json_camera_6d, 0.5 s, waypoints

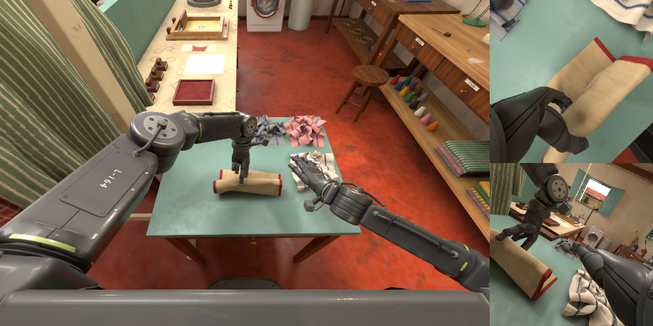R 166 66 618, -29 35 89, -8 -93 35, 24, tips 47 87 63, 22 120 81, 4 127 89, -14 121 82, -34 104 70. L -9 63 674, -12 99 -9, -7 -9 -99, 53, tips 13 -7 104, 20 -72 105, 5 -72 105, -9 -36 47, -18 -35 43. Base. Head 0 54. Camera 1439, 0 -58 -82
{"right": {"position": [0.166, 0.066, 0.618], "rotation": [-0.953, -0.029, -0.302, -0.081, -0.935, 0.346], "gripper": 0.024, "thumb": [0.047, 0.087, 0.063], "index": [0.022, 0.120, 0.081], "middle": [0.004, 0.127, 0.089], "ring": [-0.014, 0.121, 0.082], "little": [-0.034, 0.104, 0.070]}, "left": {"position": [-0.009, 0.063, 0.674], "rotation": [0.990, 0.118, -0.077, -0.066, -0.094, -0.993], "gripper": 0.053, "thumb": [0.013, -0.007, 0.104], "index": [0.020, -0.072, 0.105], "middle": [0.005, -0.072, 0.105], "ring": [-0.009, -0.036, 0.047], "little": [-0.018, -0.035, 0.043]}, "base": [0.000, 0.000, 0.000], "head": [0.000, 0.950]}

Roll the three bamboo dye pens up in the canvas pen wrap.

{"right": {"position": [0.166, 0.066, 0.618], "rotation": [-0.953, -0.029, -0.301, -0.081, -0.935, 0.346], "gripper": 0.024, "thumb": [0.046, 0.087, 0.063], "index": [0.022, 0.121, 0.081], "middle": [0.004, 0.129, 0.085], "ring": [-0.015, 0.121, 0.082], "little": [-0.033, 0.104, 0.070]}, "left": {"position": [-0.012, 0.077, 0.660], "rotation": [0.990, 0.117, -0.079, -0.066, -0.111, -0.992], "gripper": 0.038, "thumb": [0.013, -0.021, 0.103], "index": [0.019, -0.066, 0.105], "middle": [0.005, -0.065, 0.104], "ring": [-0.009, -0.036, 0.047], "little": [-0.018, -0.034, 0.043]}, "base": [0.000, 0.000, 0.000], "head": [0.002, 0.950]}
